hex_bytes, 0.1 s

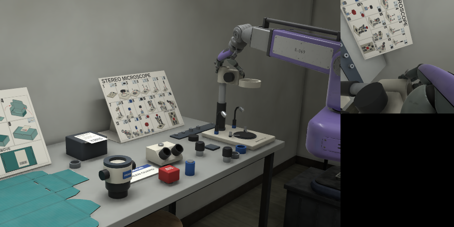R 270 229 1700, 35 83 43, -78 1 62, 93, tips 16 -16 120, 22 107 118, 4 109 121, -12 105 119, -28 100 99. Base. Camera 530, 1 24 97, 100 -3 0

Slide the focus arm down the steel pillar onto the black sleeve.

838802854800800800000800800800800800800800800800800800800800800800800800800
